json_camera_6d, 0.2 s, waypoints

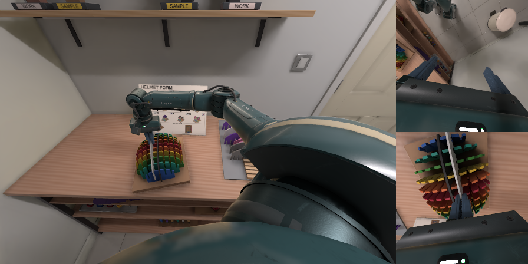R -211 42 618, 0 76 65, -98 14 -16, 3. L -404 192 -29, -1 76 65, -71 46 -54, 110. Base. Head -45 41. Camera 585, 0 -76 -65
{"right": {"position": [-0.211, 0.042, 0.618], "rotation": [0.213, 0.640, -0.738, -0.977, 0.139, -0.162], "gripper": 0.003}, "left": {"position": [-0.404, 0.192, -0.029], "rotation": [0.707, 0.465, -0.533, -0.708, 0.458, -0.539], "gripper": 0.110}, "base": [0.000, 0.000, 0.000], "head": [-0.784, 0.707]}

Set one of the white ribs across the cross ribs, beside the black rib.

{"right": {"position": [-0.211, 0.043, 0.619], "rotation": [0.214, 0.638, -0.740, -0.977, 0.144, -0.158], "gripper": 0.013}, "left": {"position": [-0.404, 0.192, -0.029], "rotation": [0.707, 0.465, -0.533, -0.708, 0.457, -0.539], "gripper": 0.110}, "base": [0.000, 0.000, 0.000], "head": [-0.784, 0.707]}
